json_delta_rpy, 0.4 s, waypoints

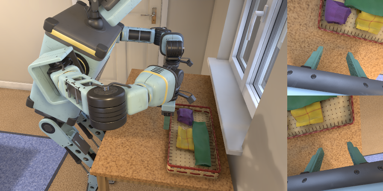R 449 -224 962, 0 0 -100, 0 -100 0, 60. L 453 38 962, 1 -1 -100, 0 -100 1, 60. Base. Camera 435 -918 1561, -10 82 -57, 99 14 2

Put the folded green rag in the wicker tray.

{"done": true}
